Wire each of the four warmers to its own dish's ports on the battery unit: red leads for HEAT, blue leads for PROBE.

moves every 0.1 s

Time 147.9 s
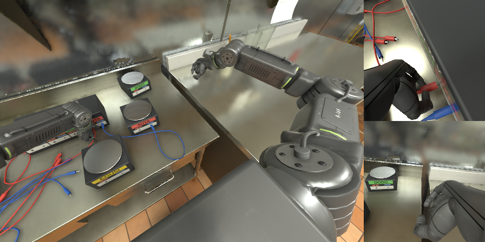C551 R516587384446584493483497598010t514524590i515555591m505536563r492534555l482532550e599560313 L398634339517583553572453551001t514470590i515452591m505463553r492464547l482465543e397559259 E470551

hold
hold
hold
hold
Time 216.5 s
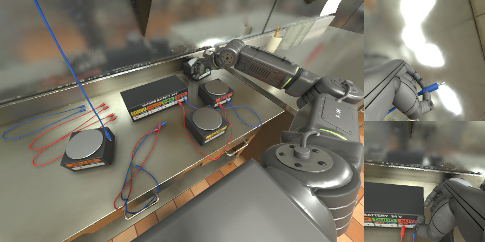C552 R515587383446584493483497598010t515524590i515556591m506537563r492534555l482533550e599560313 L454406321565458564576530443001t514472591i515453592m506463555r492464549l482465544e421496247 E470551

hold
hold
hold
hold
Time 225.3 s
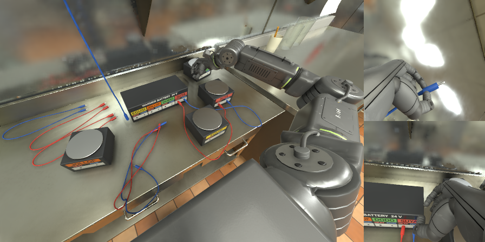C552 R515587383446584493483497598010t515524590i515556591m506537563r492534555l482533550e599560313 L454406321565458564576530443001t515472591i516453592m506463555r492464549l482465544e421496247 E470551

hold
hold
hold
hold
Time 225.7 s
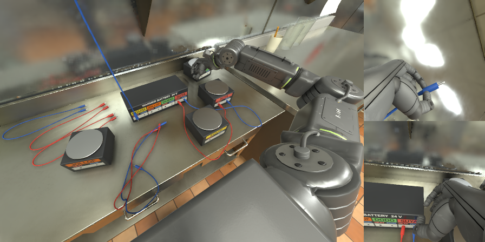C552 R515587383446584493483497598010t515524590i515556591m506537563r492534555l482533550e599560313 L454406321565458564576530443001t515472591i516453592m506463555r492464549l482465544e421496247 E470551

hold
hold
hold
hold
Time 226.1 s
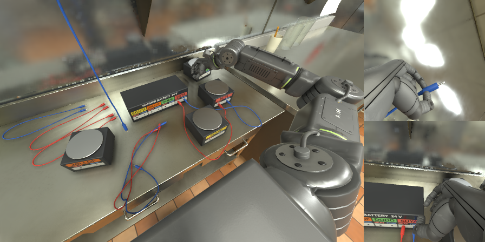C552 R515587383446584493483497598010t515524590i515556591m506537563r492534555l482533550e599560313 L454406321565458564576530443001t515472591i516453592m506463555r492464549l482465544e421496247 E470551

hold
hold
hold
hold
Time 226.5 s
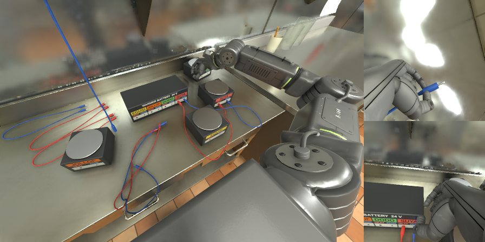C552 R515587383446584493483497598010t515524590i515556591m506537563r492534555l482533550e599560313 L454406321565458564576530443001t515472591i516453592m506463555r492464549l482465544e421496247 E470551

hold
hold
hold
hold
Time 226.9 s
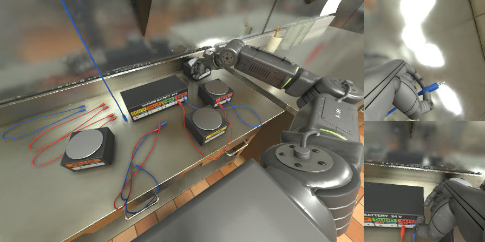C552 R515587383446584493483497598010t515524590i515556591m506537563r492534555l482533550e599560313 L454406321565458564576530443001t515472591i516453592m506463555r492464549l482465544e421496247 E470551

hold
hold
hold
hold
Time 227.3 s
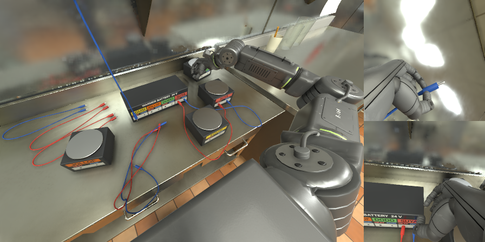C552 R515587383446584493483497598010t515524590i515556591m506537563r492534555l482533550e599560313 L454406321565458564576530443001t515472591i516453592m506463555r492464549l482465544e421496247 E470551

hold
hold
hold
hold
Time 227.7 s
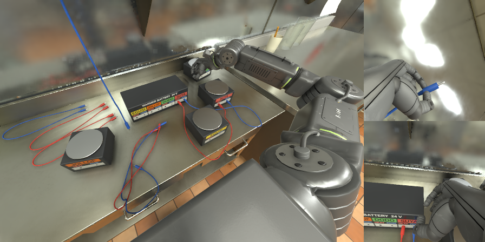C552 R515587383446584493483497598010t515524590i515556591m506537563r492534555l482533550e599560313 L454406321565458564576530443001t515472591i516453592m506463555r492464549l482465544e421496247 E470551

hold
hold
hold
hold
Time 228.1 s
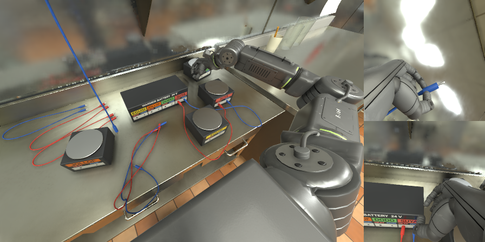C552 R515587383446584493483497598010t515524590i515556591m506537563r492534555l482533550e599560313 L454406321565458564576530443001t515472591i516453592m506463555r492464549l482465544e421496247 E470551

hold
hold
hold
hold
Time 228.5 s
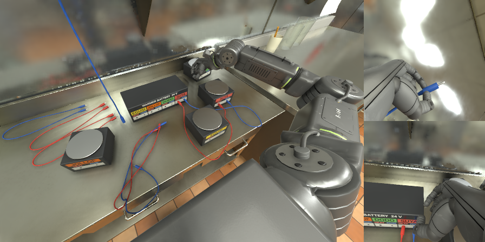C552 R515587383446584493483497598010t515524590i515556591m506537563r492534555l482533550e599560313 L454406321565458564576530443001t515472591i516453592m506463555r492464549l482465544e421496247 E470551

hold
hold
hold
hold
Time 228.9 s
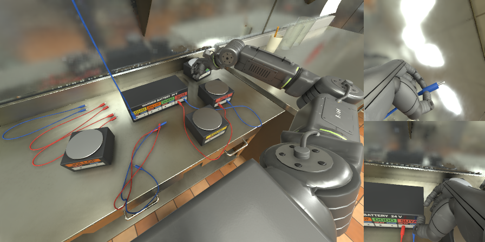C552 R515587383446584493483497598010t515524590i515556591m506537563r492534555l482533550e599560313 L454406321565458564576530443001t515472591i516453592m506463555r492464549l482465544e421496247 E470551

hold
hold
hold
hold
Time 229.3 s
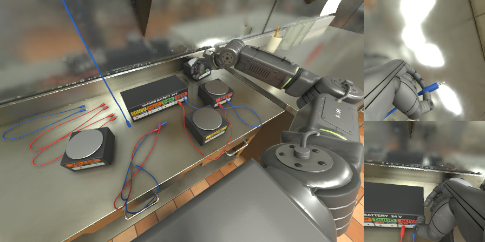C552 R515587383446584493483497598010t515524590i515556591m506537563r492534555l482533550e599560313 L454406321565458564576530443001t515472591i516453592m506463555r492464549l482465544e421496247 E470551

hold
hold
hold
hold
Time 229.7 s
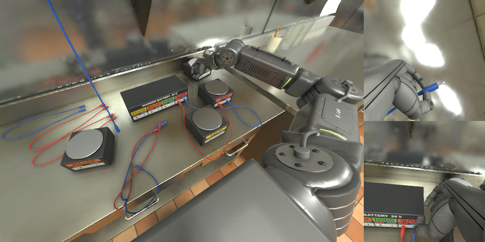C552 R515587383446584493483497598010t515524590i515556591m506537563r492534555l482533550e599560313 L454406321565458564576530443001t515472591i516453592m506463555r492464549l482465544e421496247 E470551

hold
hold
hold
hold
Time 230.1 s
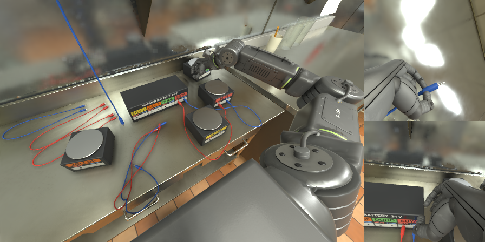C552 R515587383446584493483497598010t515524590i515556591m506537563r492534555l482533550e599560313 L454406321565458564576530443001t515472591i516453592m506463555r492464549l482465544e421496247 E470551

hold
hold
Lt500496498i501505497
hold
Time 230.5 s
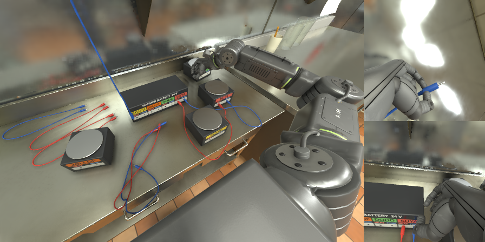C552 R515587383446584493483497598010t515524590i515556591m506537563r492534555l482533550e599560313 L454406321565458564576530443001t515472591i516453592m506463555r492464549l482465544e421496247 E470551

hold
hold
hold
hold
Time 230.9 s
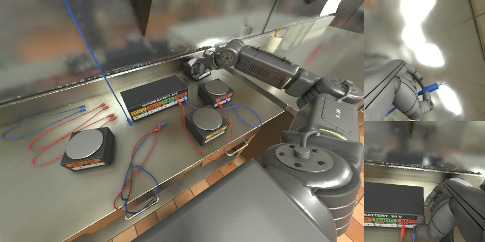C552 R515587383446584493483497598010t515524590i515556591m506537563r492534555l482533550e599560313 L454406321565458564576530443001t515472591i516453592m506463555r492464549l482465544e421496247 E470551

hold
hold
hold
hold
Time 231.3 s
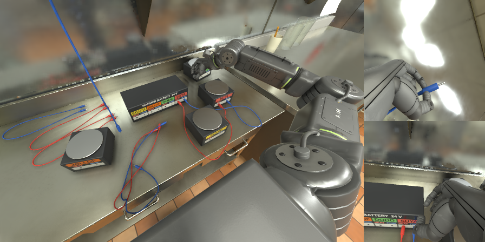C552 R515587383446584493483497598010t515524590i515556591m506537563r492534555l482533550e599560313 L454406321565458564576530443001t515472591i516453592m506463555r492464549l482465544e421496247 E470551

hold
hold
hold
hold
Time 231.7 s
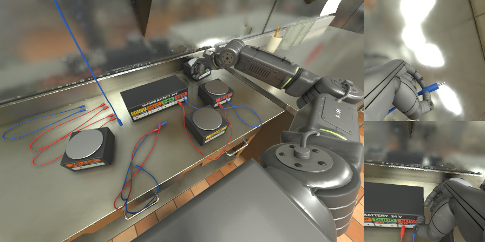C552 R515587383446584493483497598010t515524590i515556591m506537563r492534555l482533550e599560313 L454406321565458564576530443001t515472591i516453592m506463555r492464549l482465544e421496247 E470551

hold
hold
hold
hold
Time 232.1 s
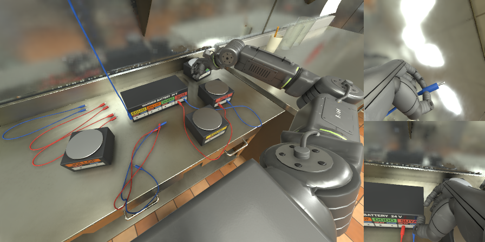C552 R515587383446584493483497598010t515524590i515556591m506537563r492534555l482533550e599560313 L454406321565458564576530443001t515472591i516453592m506463555r492464549l482465544e421496247 E470551

hold
hold
hold
hold
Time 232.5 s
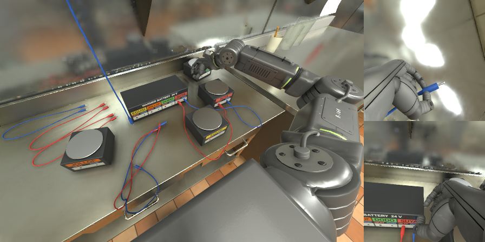C552 R515587383446584493483497598010t515524590i515556591m506537563r492534555l482533550e599560313 L454406321565458564576530443001t515472591i516453592m506463555r492464549l482465544e421496247 E470551

hold
hold
hold
hold
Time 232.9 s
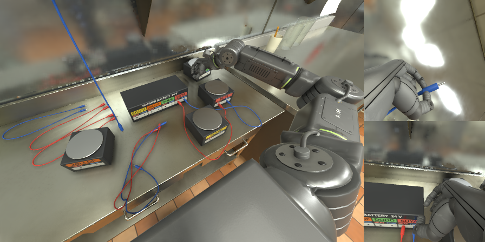C552 R515587383446584493483497598010t515524590i515556591m506537563r492534555l482533550e599560313 L454406321565458564576530443001t515472591i516453592m506463555r492464549l482465544e421496247 E470551

hold
hold
hold
hold
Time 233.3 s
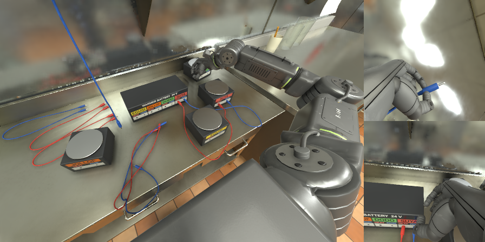C552 R515587383446584493483497598010t515524590i515556591m506537563r492534555l482533550e599560313 L454406321565458564576530443001t515472591i516453592m506463555r492464549l482465544e421496247 E470551

hold
hold
hold
hold
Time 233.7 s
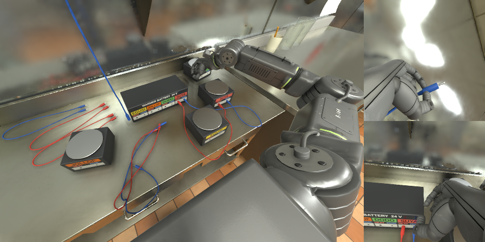C552 R515587383446584493483497598010t515524590i515556591m506537563r492534555l482533550e599560313 L454406321565458564576530443001t515472591i516453592m506463555r492464549l482465544e421496247 E470551

hold
hold
hold
hold
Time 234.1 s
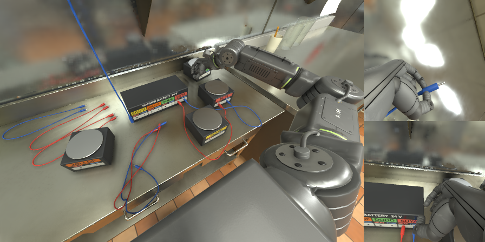C552 R515587383446584493483497598010t515524590i515556591m506537563r492534555l482533550e599560313 L454406321565458564576530443001t515472591i516453592m506463555r492464549l482465544e421496247 E470551

hold
hold
hold
hold
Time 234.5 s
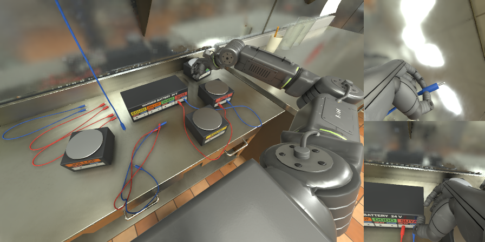C552 R515587383446584493483497598010t515524590i515556591m506537563r492534555l482533550e599560313 L454406321565458564576530443001t515472591i516453592m506463555r492464549l482465544e421496247 E470551

hold
hold
hold
hold
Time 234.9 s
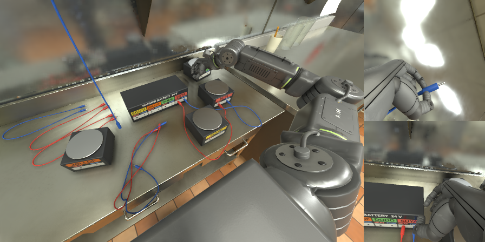C552 R515587383446584493483497598010t515524590i515556591m506537563r492534555l482533550e599560313 L454406321565458564576530443001t515472591i516453592m506463555r492464549l482465544e421496247 E470551

hold
hold
hold
hold
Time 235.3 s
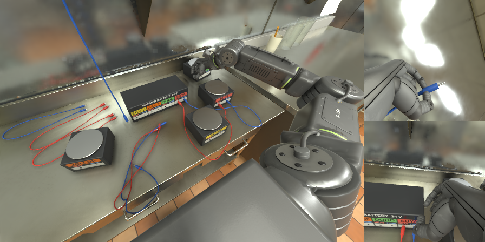C552 R515587383446584493483497598010t515524590i515556591m506537563r492534555l482533550e599560313 L454406321565458564576530443001t515472591i516453592m506463555r492464549l482465544e421496247 E470551

hold
hold
hold
hold
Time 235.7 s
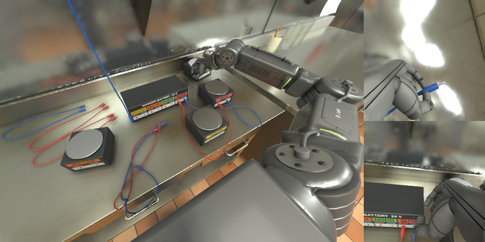C552 R515587383446584493483497598010t515524590i515556591m506537563r492534555l482533550e599560313 L454406321565458564576530443001t515472591i516453592m506463555r492464549l482465544e421496247 E470551

hold
hold
hold
hold
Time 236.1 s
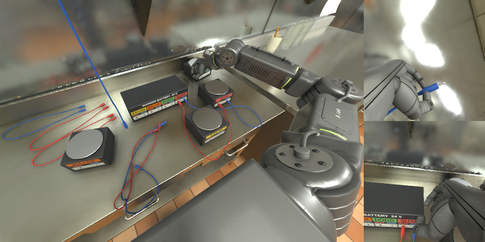C552 R515587383446584493483497598010t515524590i515556591m506537563r492534555l482533550e599560313 L454406321565458564576530443001t515472591i516453592m506463555r492464549l482465544e421496247 E470551

hold
hold
hold
hold
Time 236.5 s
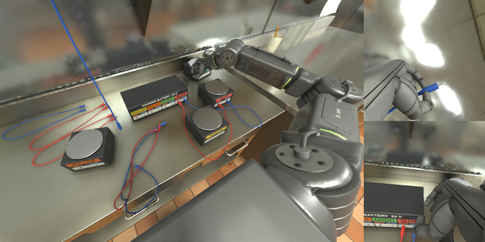C552 R515587383446584493483497598010t515524590i515556591m506537563r492534555l482533550e599560313 L454406321565458564576530443001t515472591i516453592m506463555r492464549l482465544e421496247 E470551

hold
hold
hold
hold
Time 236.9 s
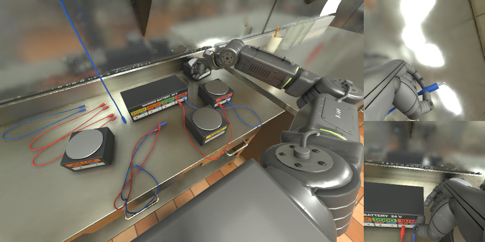C552 R515587383446584493483497598010t515524590i515556591m506537563r492534555l482533550e599560313 L454406321565458564576530443001t515472591i516453592m506463555r492464549l482465544e421496247 E470551

hold
hold
hold
hold
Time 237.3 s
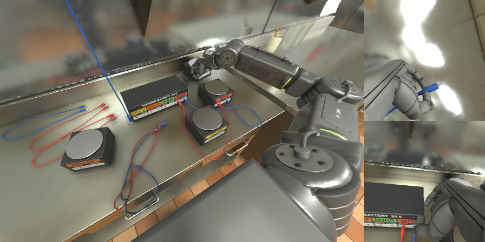C552 R515587383446584493483497598010t515524590i515556591m506537563r492534555l482533550e599560313 L454406321565458564576530443001t515472591i516453592m506463555r492464549l482465544e421496247 E470551

hold
Lt501495498i500504498
hold
hold
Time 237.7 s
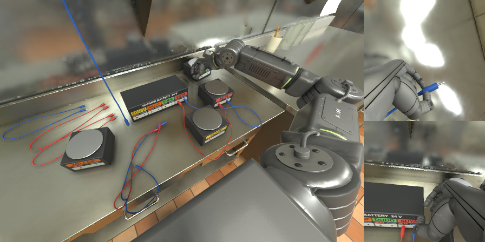C552 R515587383446584493483497598010t515524590i515556591m506537563r492534555l482533550e599560313 L454406321565458564576530443001t515472591i515453592m506463555r492464549l482465544e421496247 E470551

hold
hold
hold
hold
hold
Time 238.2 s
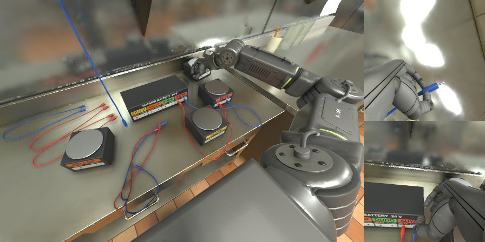C552 R515587383446584493483497598010t515524590i515556591m506537563r492534555l482533550e599560313 L454406321565458564576530443001t515472591i515453592m506463555r492464549l482465544e421496247 E470551

L492504488499501500500
L484509478497502500500
L477513469495504501500
L472515466493505501500i501505498
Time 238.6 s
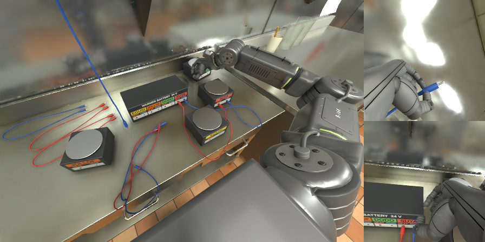C552 R515587383446584493483498598010t515524590i515556591m506537563r492534555l482533550e599560312 L451409317566460564575528441001t515472591i515453592m506463555r492464549l482465544e415498245 E470551

L472515465492506502500t501494497i501506497m500500499r499500499
L473516466491506502500t501493497l500500499
L475517467490507503500t501492497i501507496r500500498e472511477
L475520467489507503500t502491496i502508495m500500499
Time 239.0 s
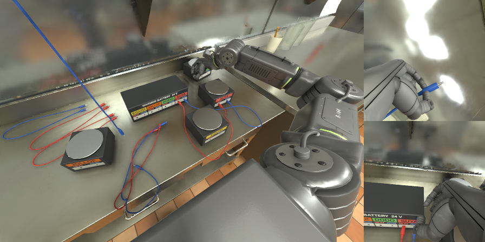C552 R516587383446584493483497598010t515524590i515556591m506537563r492534555l482533550e600560313 L443413308569465563572524435001t515471590i515453592m506463554r491464548l482465543e405502239 E470551

L472529464486508503500
L469539461484508503500t501491496
L469547464483507504500
L473552469483506504500i500509495
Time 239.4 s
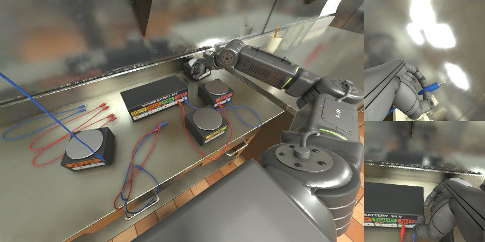C551 R516587383446584493482497598010t515524590i515556591m506537563r492534555l482533550e599560313 L433426296576478562565515425001t515471591i518453592m506463553r492464547l482465543e395508230 E470551

L478554477482505504500
L482555483482505504500e478526477
L485555489481504504500
L489556494481504503500
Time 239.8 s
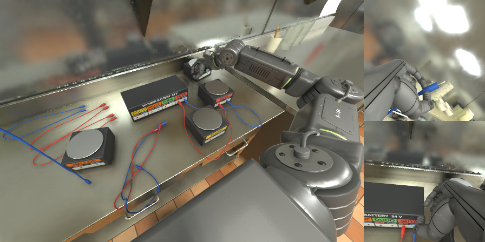C551 R516587383446584493482497598010t515524590i515556591m506537563r492534555l482533550e600560313 L427443291579492560561502421000t515471591i517453592m506463553r492464547l482465543e387517223 E470551

L494559501481503503500
L500563508482501502500
L507568519483499502500
L513571528484496501500
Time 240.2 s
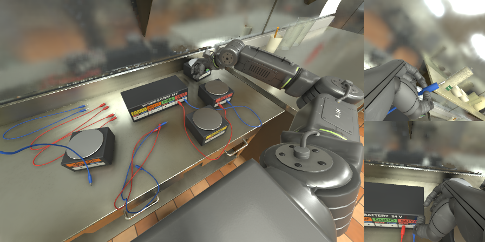C551 R516587383446584493483497598010t515524590i515556591m506537563r492534555l482533550e600560313 L426463293580506559560488421000t515471591i517453592m506463553r492464547l482465543e383525219 E470551

L519572537485494501500e495517504
L523571542486493500500e498513510
L526570547488492499500
L528569549489491498500
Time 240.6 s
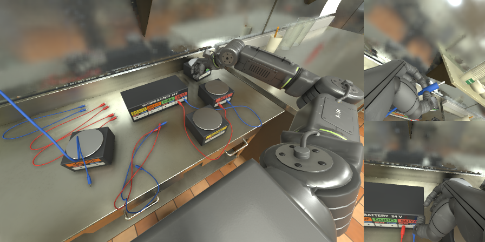C551 R516587383446584493483497598010t515524590i515556591m506537563r492534555l482533550e600560313 L432486306576515563565476428000t515471591i517453592m506463553r492464547l482465543e382530222 E470551

L529568551489491498500
L530567551489491497500
L530566551489491496500
L530566551490490496500e516508545
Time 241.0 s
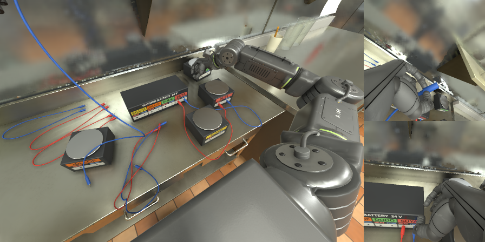C552 R516587383446584493483497598010t515524590i515556591m506537563r492534555l482533550e600560313 L441508323570521568571466438000t515471591i517453592m506463553r492464547l482465543e384533233 E470551

L529565550490490496500
L528563548490491496500
L524554541491492496500
L520545534493493497500
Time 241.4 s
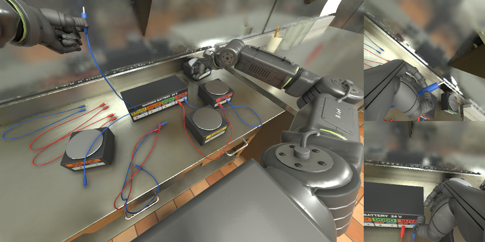C552 R516587383446584493483497598010t515524590i515556591m506537563r492534555l482533550e599560312 L450528339564526572574457449000t515471591i517453592m506463553r492464547l482465543e390537247 E470551

L516538528494494497500
L514534525495495497500
L514533524495495497500e518509524
L514533524494496497500
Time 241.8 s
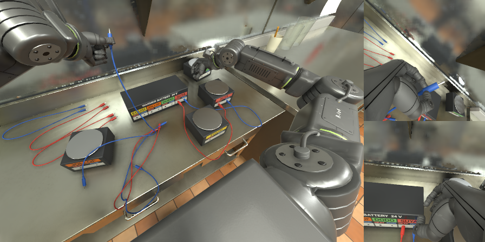C552 R516587383446584493483497598010t515524590i515556591m506537563r492534555l482533550e600560312 L455540348561528574576451456000t515471591i517453592m506463553r492464547l482465543e396540256 E470551

L514532524494496497500
L513529522494497497500
L509521515
hold
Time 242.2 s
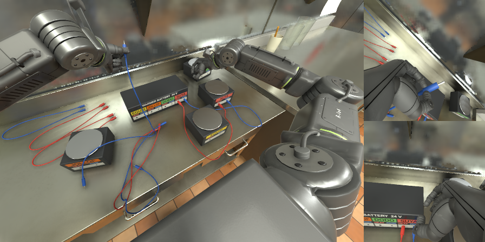C552 R516587383446584493483497598010t515524590i515556591m506537563r492534555l482533550e599560312 L460550356559531574576446462000t515471591i517453592m506463553r492464547l482465543e401543262 E470551

L501504501499499500500t502493497i500508495
Lt502495498i500505497
Lt501496499i500504498
Lm500500501r500500501l500500501
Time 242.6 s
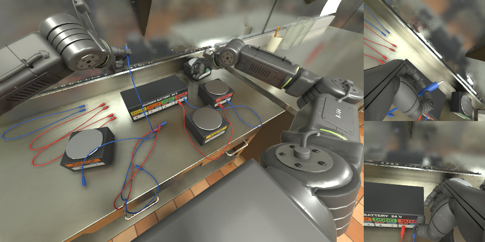C552 R516586383446584493483497598010t515524590i515556591m506537563r492534555l482533550e600560312 L460551356559532574576446464001t516471591i515453592m506463553r492464547l482465543e402544263 E470551

Lt500496498
hold
hold
hold
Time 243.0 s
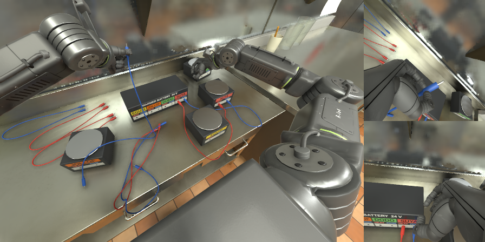C552 R515587383446584493483497598010t515524590i515556591m506537563r492534555l482533550e599560312 L460551356559532574576446464001t515472591i515453592m506463554r492464548l482465544e402544263 E470551

hold
L497514498498499501500
L495532498495498502500
L492553497492496503500e499518501
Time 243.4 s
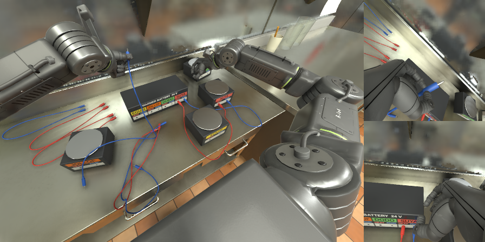C552 R515587383446584493483497598010t515524590i515556591m506537563r492534555l482533550e599560312 L459556356557535574577446466001t515472591i515453592m506463554r492464548l482465544e402545263 E470551

L489566497489495504500e500523502
L487574496487494505500e502523503
L485574495484493506500t500495498i501505497m500500501e505522505
L485562494483493506500e507516506
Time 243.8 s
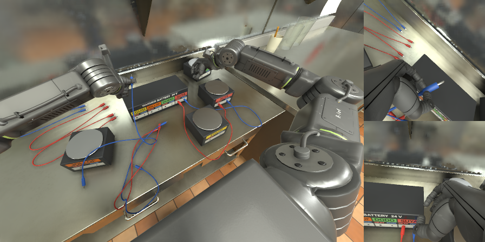C552 R516587383446584493483497598010t515524590i515556591m506537563r492534555l482533550e600559312 L455580356550548572582446479001t515472591i515453592m506463554r492464548l482465544e403552264 E470551

L485545494483493505500t500494498m499500500e509508508
L489526495488495504500i501506496m500500499
Lt501493497i502507496r499500499l500500499
L497503497497498501500t501492496i502508495
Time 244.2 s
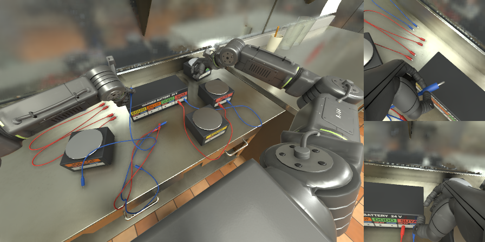C552 R516586383446584493483497598010t515524590i515556591m506537563r492534555l482533550e599560312 L452589355545559567585448490001t515471591i516453592m505463554r492464548l482465543e404554265 E470551

Lt501495498i501506497m500499499
Lt501496498i500505497
Lm500500501r500500501l501500501
Li500504497
